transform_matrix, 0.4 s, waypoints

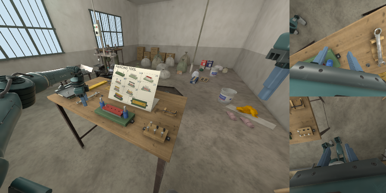R 367 -235 359, 0 0 -100, -18 -98 0, 46. L 551 542 94, 1 -1 -100, 81 59 0, 62. Base. Camera 116 21 473, 83 20 -53, 23 -97 0
right matrix: 0.983 -0.183 0.004 0.367 -0.183 -0.983 -0.001 -0.235 0.004 0.000 -1.000 0.359; gripper: 0.046
left matrix: -0.589 0.808 0.011 0.551 0.808 0.589 -0.006 0.542 -0.011 0.005 -1.000 0.094; gripper: 0.062
base: 0.000 0.000 0.000

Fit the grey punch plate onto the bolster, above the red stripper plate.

right matrix: 0.983 -0.183 0.003 0.367 -0.183 -0.983 -0.001 -0.235 0.003 0.000 -1.000 0.359
left matrix: -0.577 0.817 0.008 0.550 0.817 0.577 -0.006 0.542 -0.009 0.003 -1.000 0.095
base: 0.000 0.011 -0.036
